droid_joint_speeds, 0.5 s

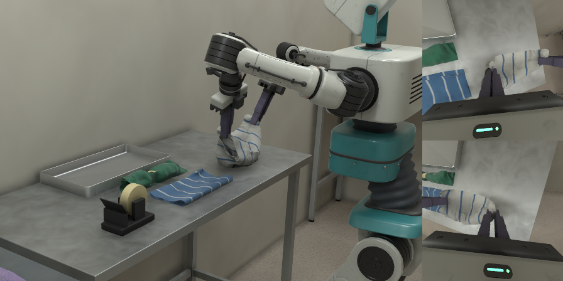R joints 79 48 -73 112 -98 78 61, 489 -124 943, 25 32 -91, 7 -95 -31, 11. L joints 112 36 -113 108 -83 53 66, 492 64 942, 24 -32 -91, -11 -95 31, 3. Torso joints 334. Base. Camera -444 1627 1446, 51 -81 -28, -84 -54 3

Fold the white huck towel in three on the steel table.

[-0.08, -0.26, -0.11, -0.51, 0.00, 0.03, -0.22, 0.96, -0.27, -0.26, 0.00, -0.54, 0.19, 0.11, -0.32, 1.00, 0.000, 0.000, 0.000, 0.000]
